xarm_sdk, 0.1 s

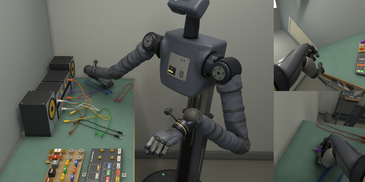R 46 -723 -3, -39 -29 -88, -60 80 0, 0, tips 17 36 105, 19 58 107, 7 44 68, -10 40 60, -21 40 55. L 527 259 264, 58 0 -82, -82 0 -58, 9, tips 18 -30 106, 18 -65 108, 7 -43 74, -10 -40 66, -21 -39 59. Base. Camera 1036 760 929, -57 -66 -48, -76 64 2
right.set_servo_cartesian([46.0, -722.9, -3.0, 179.9, -28.9, -142.8])
right.set_gripper_position(0)
right.move_thumb(17.5, 36.1, 104.7)
right.move_index(18.5, 57.7, 106.8)
right.move_middle(6.7, 44.0, 67.8)
right.move_ring(-9.7, 40.3, 60.3)
right.move_little(-20.8, 40.3, 54.7)
left.set_servo_cartesian([527.2, 259.2, 263.9, -144.9, -0.1, -90.0])
left.set_gripper_position(83)
left.move_thumb(17.6, -29.7, 106.2)
left.move_index(17.5, -64.7, 107.6)
left.move_middle(6.5, -43.5, 74.1)
left.move_ring(-9.7, -40.1, 66.1)
left.move_little(-21.0, -38.6, 59.2)
base.move(0.0, 0.0, 0.0)

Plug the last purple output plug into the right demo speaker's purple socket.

right.set_servo_cartesian([52.0, -726.2, 23.5, 180.0, -28.9, -139.3])
right.set_gripper_position(5)
right.move_thumb(19.1, 48.1, 98.4)
right.move_index(21.0, 45.3, 99.8)
right.move_middle(6.7, 44.0, 64.7)
right.move_ring(-9.7, 40.8, 57.7)
right.move_little(-20.9, 40.0, 53.4)
left.set_servo_cartesian([527.6, 259.1, 263.7, -144.9, -0.1, -90.0])
left.move_index(17.3, -64.4, 107.5)
left.move_middle(6.5, -43.6, 74.3)
left.move_ring(-9.7, -40.2, 65.5)
left.move_little(-21.2, -38.8, 58.8)
